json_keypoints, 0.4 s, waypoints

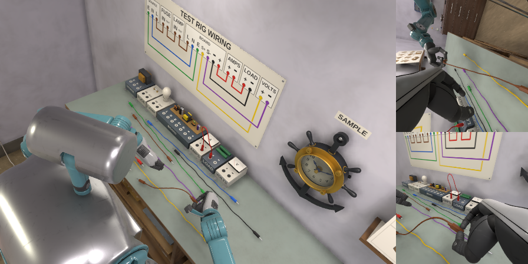R 422 -68 136, -9 60 -79, 98 21 4, 1, tips 18 34 106, 19 56 108, 6 45 64. L 416 153 136, 56 0 -83, 0 100 0, 16, tips 15 -25 125, 15 -69 125, 6 -43 74. Base. Camera -49 -419 1136, 52 44 -73, 74 -65 13
{"right": {"points": [432.9, -141.0, 230.9, 411.3, -70.7, 135.5, 431.9, -66.2, 136.4], "thumb": [17.7, 34.2, 106.1], "index": [18.6, 56.1, 107.8], "middle": [6.4, 44.6, 64.1]}, "left": {"points": [348.8, 153.3, 235.8, 416.0, 170.9, 136.2, 415.9, 134.8, 136.3], "thumb": [15.1, -24.8, 124.7], "index": [14.9, -68.6, 125.3], "middle": [6.2, -43.4, 74.1]}, "base": [0.0, 0.0, 0.000]}

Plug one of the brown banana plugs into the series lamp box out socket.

{"right": {"points": [475.3, -106.8, 268.5, 461.9, -9.3, 199.2, 481.8, -7.8, 200.4], "thumb": [17.7, 36.6, 104.8], "index": [19.2, 52.9, 106.2], "middle": [6.4, 44.6, 64.0]}, "left": {"points": [349.0, 153.3, 235.6, 416.1, 171.0, 136.1, 416.0, 134.9, 136.2], "thumb": [15.2, -24.9, 124.8], "index": [14.8, -68.4, 125.2], "middle": [6.1, -43.6, 74.1]}, "base": [-0.1, 0.1, 0.000]}
